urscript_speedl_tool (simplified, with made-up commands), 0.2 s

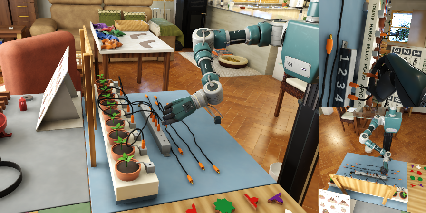R 41 507 956, -71 59 39, -52 -6 -85, 0, tips 18 35 106, 19 56 108, 6 45 63, -10 42 56, -22 42 51. Base. Camera 1414, 2 42 91, 100 -5 0

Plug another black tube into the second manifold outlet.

speedl(in_tool([0.020, 0.020, 0.084, -0.03, -0.54, -0.15]), a=5)
rq_move(254)
set_thumb([0.000, 0.000, 0.000])
set_index([0.000, 0.000, 0.000])
set_middle([0.000, 0.000, 0.000])
set_ring([0.000, 0.000, 0.000])
set_little([0.000, 0.000, 0.000])
set_base([0.000, 0.000, 0.00])
